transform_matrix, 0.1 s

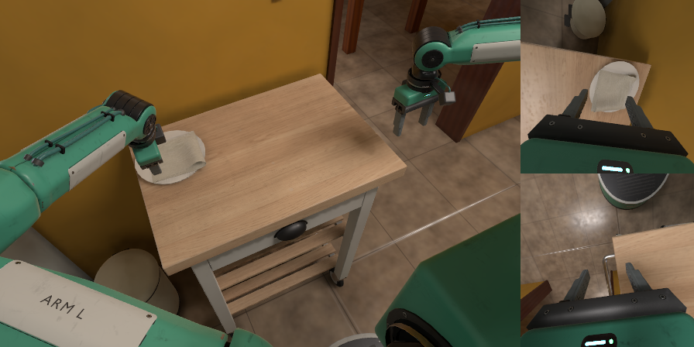R 544 -280 973, -9 -1 -100, 0 100 -1, 69. L 706 346 1016, 39 2 -92, 92 0 39, 72. Camera 92 293 1620, 58 -20 -79, -40 -91 -6
right matrix: -0.996 -0.004 -0.085 0.544 -0.003 1.000 -0.014 -0.280 0.085 -0.013 -0.996 0.973; gripper: 0.069
left matrix: -0.009 0.920 0.393 0.706 1.000 0.004 0.016 0.346 0.013 0.393 -0.919 1.016; gripper: 0.072

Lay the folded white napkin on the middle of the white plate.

right matrix: -0.996 -0.004 -0.085 0.545 -0.002 1.000 -0.012 -0.280 0.085 -0.012 -0.996 0.973
left matrix: -0.008 0.969 0.247 0.716 1.000 0.006 0.010 0.353 0.008 0.247 -0.969 1.034; gripper: 0.090
